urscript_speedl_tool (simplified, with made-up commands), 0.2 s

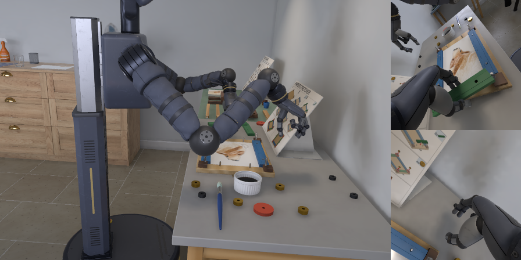R 355 347 1079, 0 100 0, 100 0 3, 46, tips 15 17 124, 24 78 126, 6 78 125, -10 40 66, -21 39 60. L 166 403 1388, 0 100 1, -17 -1 99, 31, tips 15 -24 124, 24 -70 125, 6 -70 125, -10 -42 56, -22 -41 51. Base. Camera 501, 1 31 95, 100 -4 0

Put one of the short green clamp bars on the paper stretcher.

right: speedl(in_tool([0.000, 0.000, 0.000, 0.00, 0.00, 0.00]), a=5)
right: rq_move(133)
right: set_thumb([0.000, 0.000, 0.000])
right: set_index([0.000, 0.000, 0.000])
right: set_middle([0.000, 0.000, 0.000])
right: set_ring([0.000, 0.000, 0.000])
right: set_little([0.000, 0.000, 0.000])
left: speedl(in_tool([-0.040, -0.136, 0.094, 0.03, 0.00, 0.83]), a=5)
left: rq_move(212)
left: set_thumb([0.000, 0.000, 0.000])
left: set_index([0.000, 0.000, 0.000])
left: set_middle([0.000, 0.000, 0.000])
left: set_ring([0.000, 0.000, 0.000])
left: set_little([0.000, 0.000, 0.000])
set_base([0.000, 0.000, 0.00])
